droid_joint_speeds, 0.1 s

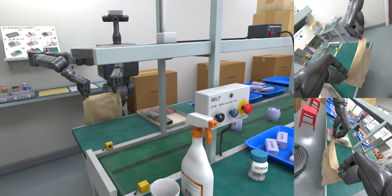R joints 77 102 -76 122 120 -53 -47, 330 -353 174, 3 6 -100, 54 84 7, 0, tips 16 39 123, 24 51 126, 5 41 122, -10 43 56, -22 42 51. L joints 97 -1 -93 115 50 -78 82, 328 -172 176, 5 -4 -100, -77 64 -7, 0, tips 15 -37 126, 23 -48 125, 7 -50 126, -10 -43 56, -22 -42 51. Torso joints 245. Base. Camera 1482 -620 461, -83 49 -27, 51 86 -5

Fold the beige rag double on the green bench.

[-0.02, -0.30, 0.00, -0.26, -0.09, 0.00, 0.04, 1.00, 0.000, 0.000, 0.000, 0.000, 0.000, 0.000, 0.000, 0.000, 0.000, 0.000, 0.000, 0.000, 0.000, 0.000, 0.000, -0.03, 0.09, -0.12, -0.23, -0.03, 0.28, -0.18, 1.00, 0.000, 0.000, 0.000, 0.000, 0.000, 0.000, 0.000, 0.000, 0.000, 0.000, 0.000, 0.000, 0.000, 0.000, 0.000, 0.001, 0.000, 0.000, 0.00]
